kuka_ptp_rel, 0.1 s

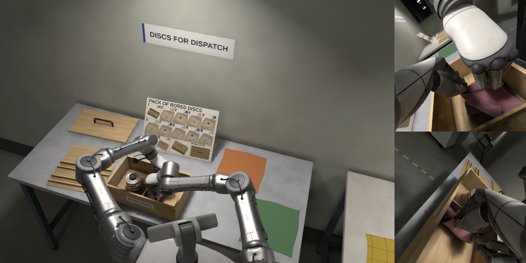R joints 98 0 -93 79 80 -39 16, 528 335 100, 12 -9 -99, 6 99 -8, 0, tips 17 39 135, 24 54 135, 7 55 137, -11 51 132. L joints 70 70 -76 85 137 -69 -74, 604 321 101, -13 -9 -99, 6 99 -10, 0, tips 18 -48 134, 28 -58 137, 6 -60 132, -11 -54 131. Torso joints 691. Base. Camera -464 -180 1539, 70 22 -68, 32 -95 2

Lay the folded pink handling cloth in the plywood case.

R: PTP_REL {A1 -0.24, A2 0.18, A3 -0.36, A4 0.34, A5 0.05, A6 -0.40, A7 -0.08}
L: PTP_REL {A1 -0.60, A2 -0.33, A3 0.20, A4 0.21, A5 0.18, A6 0.79, A7 -0.06}
